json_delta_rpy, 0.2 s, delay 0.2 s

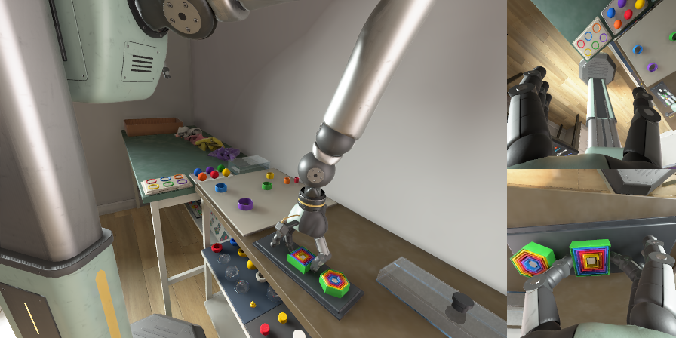R 98 -493 31, 0 0 -100, 60 80 0, 49, tips 0 -35 145, 23 81 144, 0 32 146, -23 77 145. L 395 115 441, 0 0 -100, 0 -100 0, 126, tips 0 76 145, 23 -74 147, 0 -74 147, -23 -74 147. Camera -372 -467 435, 91 21 -36, 24 -97 4

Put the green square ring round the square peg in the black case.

{"right": {"position": {"x": 0.2, "y": 0.0, "z": 0.9}, "grip": 0.41, "thumb": {"thumb_x": 0.0, "thumb_y": -9.7, "thumb_z": 2.0}, "middle": {"middle_x": 0.0, "middle_y": 14.0, "middle_z": 2.7}}}
